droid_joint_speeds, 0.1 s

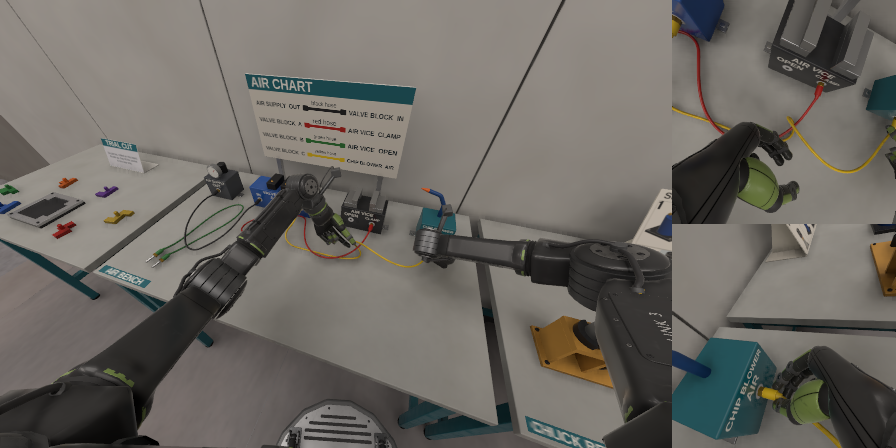R joints 77 36 -110 82 -142 76 14, 605 -303 46, 73 3 -68, -24 -92 -31, 2, tips 13 36 125, 24 57 126, 6 50 123, -10 41 62, -21 40 56. L joints 55 7 -38 60 59 -91 73, 546 -16 118, -47 -71 -52, -59 -19 79, 28, tips 15 -25 124, 24 -68 125, 7 -68 125, -10 -41 66, -21 -40 59. Torso joints 455. Base. Camera 101 4 627, 71 4 -70, 5 -100 0

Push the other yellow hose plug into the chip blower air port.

[0.02, 0.09, -0.02, 0.24, -0.05, 0.11, 0.11, 0.75, -0.001, -0.060, 0.002, -0.002, 0.040, 0.001, -0.003, 0.050, 0.001, 0.000, 0.000, 0.000, 0.000, 0.000, 0.000, -0.04, 0.32, -0.21, 0.53, 0.19, -0.21, -0.38, 0.71, 0.000, 0.000, 0.000, 0.000, 0.000, 0.000, 0.000, 0.000, 0.000, 0.000, 0.000, 0.000, 0.000, 0.000, 0.000, 0.002, 0.005, 0.000, 0.01]
